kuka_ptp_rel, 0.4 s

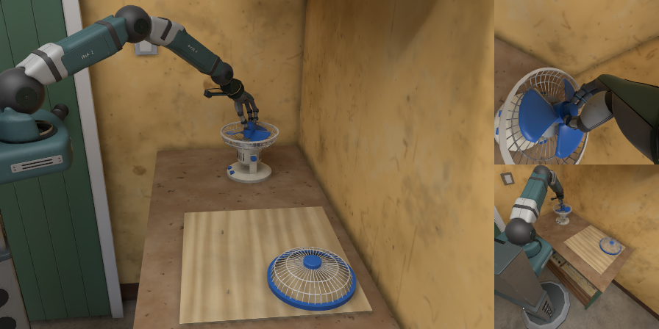R joints -10 62 65 12 -23, 793 135 202, 14 -22 -97, 88 48 2, 27, tips 16 27 124, 24 69 125, 6 69 123. Torso joints 778. Base. Camera -32 -1189 777, 47 77 -43, 85 -52 1

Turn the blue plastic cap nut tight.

PTP_REL {A1 -1.13, A2 -2.11, A3 9.02, A4 -14.97, A5 -21.70}
GRIP(9.1)
SET_thumb({thumb_x 0.4, thumb_y 11.3, thumb_z -2.3})
SET_index({index_x -0.9, index_y -3.7, index_z -1.1})
SET_middle({middle_x 0.0, middle_y -1.7, middle_z -0.6})
